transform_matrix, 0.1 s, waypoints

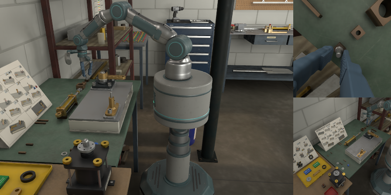R 685 -217 871, -1 0 -100, 85 52 -1, 22. Base. Camera 56 1380 1441, 11 -91 -41, -99 -12 0
matrix: -0.521 0.853 -0.013 0.685 0.853 0.521 0.002 -0.217 0.008 -0.011 -1.000 0.871; gripper: 0.022
base: 0.000 0.000 0.000

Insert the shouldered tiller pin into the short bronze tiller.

matrix: -0.535 0.845 -0.016 0.685 0.845 0.535 0.004 -0.217 0.012 -0.011 -1.000 0.863
